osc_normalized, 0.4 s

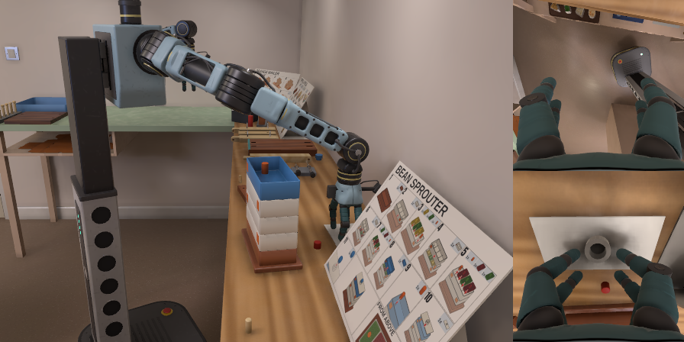R 411 -609 41, -1 0 -100, -37 -93 1, 48, tips 19 -32 131, 19 32 131, -19 32 131, -19 -32 131. L 342 308 302, 0 0 -100, -34 -94 0, 112, tips 19 66 131, 19 -66 131, -19 -66 131, -19 66 131. Base. Camera -284 -1367 543, 47 82 -32, 87 -49 1

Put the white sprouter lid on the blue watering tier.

[-0.002, 0.003, -0.051, 0.007, -0.009, 0.002, 0.37, 0.000, 0.046, 0.000, 0.000, -0.053, 0.000, 0.000, -0.049, 0.001, 0.000, 0.050, 0.000, 0.002, 0.000, -0.001, 0.000, 0.000, 0.000, -1.00, 0.000, 0.000, 0.000, 0.000, 0.000, 0.000, 0.000, 0.000, 0.000, 0.000, 0.000, 0.000, 0.000, 0.000, 0.000]
